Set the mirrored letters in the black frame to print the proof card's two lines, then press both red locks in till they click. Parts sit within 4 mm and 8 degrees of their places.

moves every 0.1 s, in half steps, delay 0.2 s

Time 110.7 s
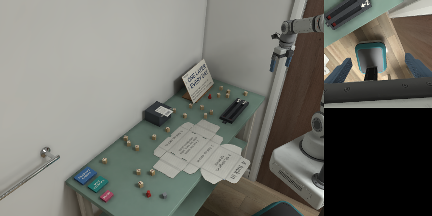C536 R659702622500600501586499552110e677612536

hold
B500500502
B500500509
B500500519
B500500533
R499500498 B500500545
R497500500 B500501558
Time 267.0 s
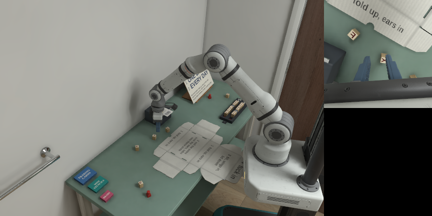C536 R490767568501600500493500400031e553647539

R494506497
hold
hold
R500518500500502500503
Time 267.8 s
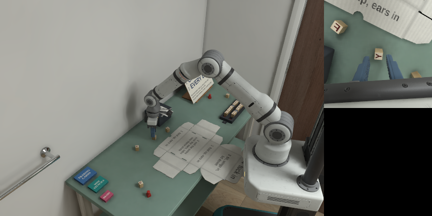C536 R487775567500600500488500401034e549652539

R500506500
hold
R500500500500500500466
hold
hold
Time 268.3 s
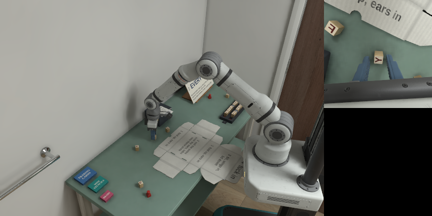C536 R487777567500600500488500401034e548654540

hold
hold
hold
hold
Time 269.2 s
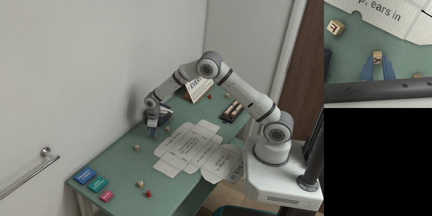C536 R487772567500600500488500401017e550651539

R598458538500474500500
R617484545500470500500
R625500546500468498500
R625500546500466498500
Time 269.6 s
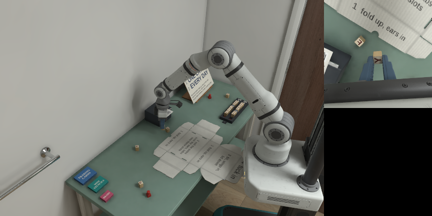C536 R506764574499600500505500400017e563639541

R625500546500466498500
R625500546500468500500
R624500548500468500500
R622498548500466500500
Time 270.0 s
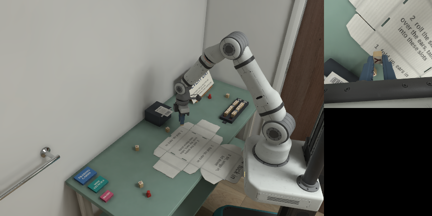C536 R532764584500600500529500404017e576632547

R622498548500466498500
R623500546500466498500
R622500548500468500500
R624500548500468500500
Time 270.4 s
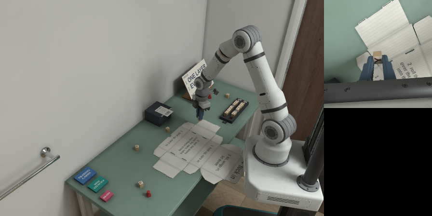C536 R557764594500600500551500414017e589628552

R624500548500466500500
R622500548500466498500
R618500547500468498500
R611504544500470498500
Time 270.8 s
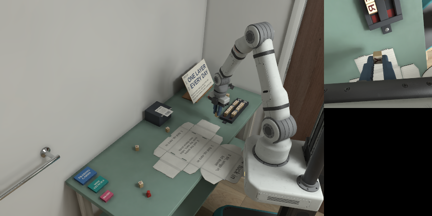C536 R584764603499600500570501428017e603626558

R582514532500478500500
R549522521500486498500
R521518511
hold
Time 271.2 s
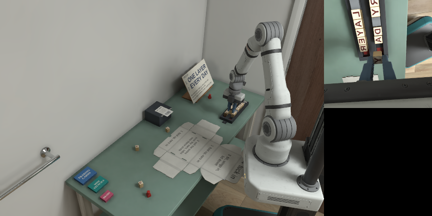C536 R601766610500600500580500441017e612628563

hold
hold
R498512500
R496522497
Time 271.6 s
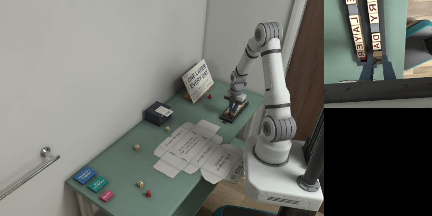C536 R602767610500600500581500441017e612628564

R498528498500500502500
R500526500
R502522502
R501516504
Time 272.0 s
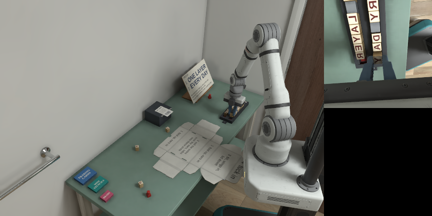C536 R602772610500600500581500441017e611631568

R501510504
R502506502
hold
hold
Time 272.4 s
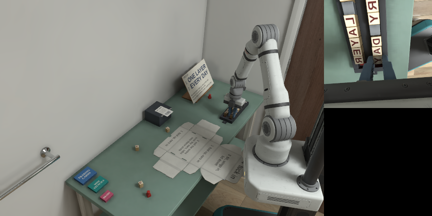C536 R602775611500600500581500441017e611633570

hold
R498500500500500500514
hold
R500500500
hold
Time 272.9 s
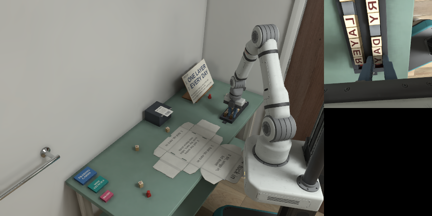C536 R602775611500600500581500441028e611633570

R500486502
R497464506
R485452532500510500500
R467462574500522500500
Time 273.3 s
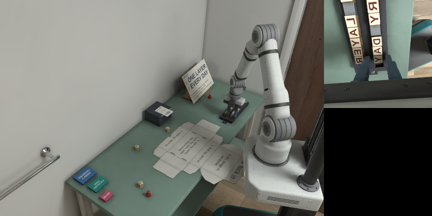C536 R602772611500600500581500441031e611631568

R449478612500532500500
R443490625500536498500
R443494627500538498500
R443496627500538500500
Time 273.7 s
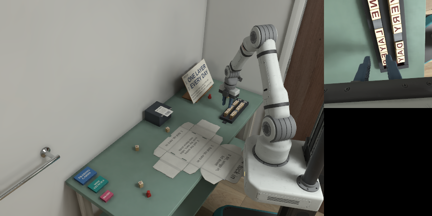C536 R593766631500600500567500426031e608636573

R445498625502538500500
R446498622502536500500
R453504602502530500500
R468518570502520502500
